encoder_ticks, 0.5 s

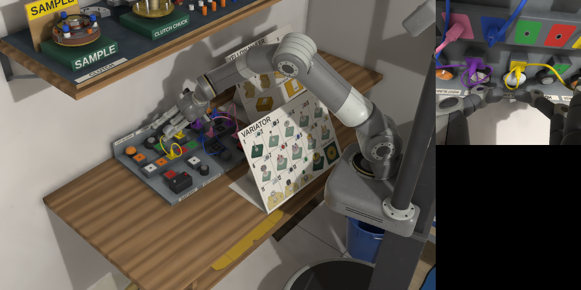R joints -28 41 -32 97 22 18 -94, 780 0 964, 54 -15 -83, 27 96 0, 16, tips 0 -21 158, 30 122 159, 0 19 160, -30 125 157. Torso joints 763. Base. Camera -122 1311 2116, 39 -68 -63, -87 -49 -1
1732,2511,1685,3156,2301,2256,973,16,0,-21,158,30,122,159,0,19,160,-30,125,157,763,0,0,2048

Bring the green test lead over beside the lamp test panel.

1728,2504,1660,3119,2270,2360,958,16,0,-21,158,30,125,157,0,19,160,-30,125,157,764,0,0,2048
